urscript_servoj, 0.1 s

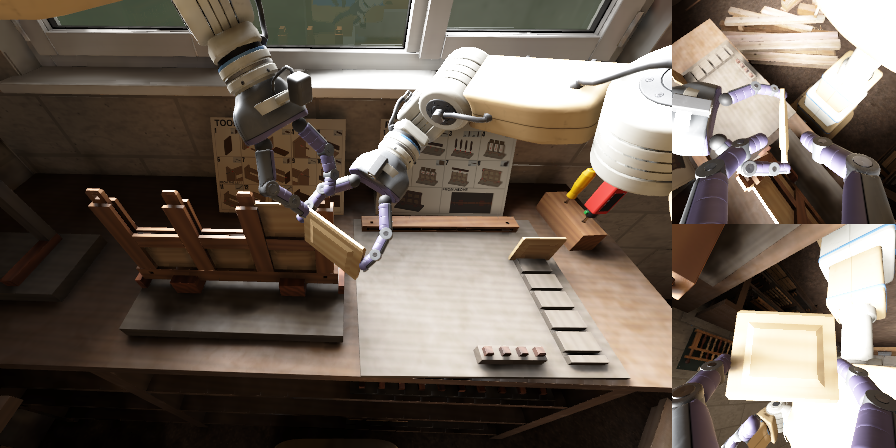R joints 103 3 -119 53 -38 81 -61, 384 1 343, -58 60 -55, -64 -76 -15, 108, tips 0 -63 146, 0 62 146. L joints 122 3 -109 62 -71 63 118, 393 28 417, -29 -42 -86, -76 65 -5, 35, tips 0 26 146, 0 -26 147. Torso joints 618. Base. Head 0 46. Camera 99 0 668, 69 0 -72, 0 -100 0
servoj([1.7948, 0.0556, -2.0709, 0.9312, -0.6695, 1.4107, -1.0601]) # right
rq_move(37) # right
set_thumb([0.000, -0.063, 0.146]) # right
set_index([0.000, 0.062, 0.146]) # right
servoj([2.1216, 0.0562, -1.8965, 1.0846, -1.2446, 1.0936, 2.0572]) # left
rq_move(184) # left
set_thumb([0.000, 0.026, 0.146]) # left
set_index([0.000, -0.026, 0.147]) # left
set_torso([0.618])
set_base([0.000, 0.000, 0.0000])
set_head([-0.0016, 0.7996])

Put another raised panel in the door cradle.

servoj([1.7951, 0.0550, -2.0713, 0.9301, -0.6693, 1.4121, -1.0599]) # right
rq_move(67) # right
set_thumb([0.000, -0.058, 0.147]) # right
set_index([0.000, 0.055, 0.148]) # right
servoj([2.0643, 0.0913, -1.8097, 1.1542, -1.2414, 0.9852, 2.1036]) # left
rq_move(206) # left
set_thumb([0.000, 0.021, 0.146]) # left
set_index([0.000, -0.020, 0.147]) # left
set_base([0.000, 0.000, -0.0002])
